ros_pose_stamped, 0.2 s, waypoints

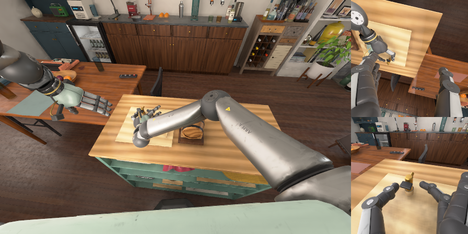R 639 165 48, 95 13 -28, 15 -99 7, 44, tips 0 -32 145, 23 103 129, 0 30 147, -23 99 133. L 501 330 226, 26 -15 -95, 7 99 -13, 126, tips 0 76 145, 23 -74 146, 0 -74 147, -23 -74 146. Base. Camera 132 -1 606, 63 -4 -77, -6 -100 0
right_pose: {position: {x: 0.6393, y: 0.1654, z: 0.0476}, orientation: {x: -0.796, y: -0.081, z: -0.599, w: 0.020}}
right_gripper: {position: 0.0443}
right_thumb: {thumb_x: 0.0000, thumb_y: -0.0322, thumb_z: 0.1451}
right_index: {index_x: 0.0230, index_y: 0.1029, index_z: 0.1289}
right_middle: {middle_x: 0.0000, middle_y: 0.0298, middle_z: 0.1467}
right_ring: {ring_x: -0.0230, ring_y: 0.0987, ring_z: 0.1327}
left_pose: {position: {x: 0.5011, y: 0.3295, z: 0.2259}, orientation: {x: 0.025, y: 0.988, z: -0.071, w: 0.134}}
left_gripper: {position: 0.1261}
left_thumb: {thumb_x: 0.0000, thumb_y: 0.0759, thumb_z: 0.1449}
left_index: {index_x: 0.0230, index_y: -0.0743, index_z: 0.1463}
left_middle: {middle_x: 0.0000, middle_y: -0.0742, middle_z: 0.1465}
left_ring: {ring_x: -0.0230, ring_y: -0.0743, ring_z: 0.1462}
base: {forward: 0.0000, left: 0.0000, turn_left: 0.000}

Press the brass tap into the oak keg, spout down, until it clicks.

right_pose: {position: {x: 0.6471, y: 0.1645, z: 0.0456}, orientation: {x: -0.797, y: -0.082, z: -0.598, w: 0.020}}
right_gripper: {position: 0.0440}
right_thumb: {thumb_x: 0.0000, thumb_y: -0.0321, thumb_z: 0.1453}
right_index: {index_x: 0.0230, index_y: 0.1031, index_z: 0.1292}
right_middle: {middle_x: 0.0000, middle_y: 0.0296, middle_z: 0.1468}
right_ring: {ring_x: -0.0230, ring_y: 0.1028, ring_z: 0.1286}
left_pose: {position: {x: 0.5008, y: 0.3289, z: 0.2262}, orientation: {x: 0.025, y: 0.988, z: -0.070, w: 0.135}}
left_thumb: {thumb_x: 0.0000, thumb_y: 0.0762, thumb_z: 0.1444}
left_index: {index_x: 0.0230, index_y: -0.0739, index_z: 0.1465}
left_middle: {middle_x: 0.0000, middle_y: -0.0732, middle_z: 0.1464}
left_ring: {ring_x: -0.0230, ring_y: -0.0743, ring_z: 0.1461}
base: {forward: 0.0002, left: 0.0000, turn_left: 0.000}
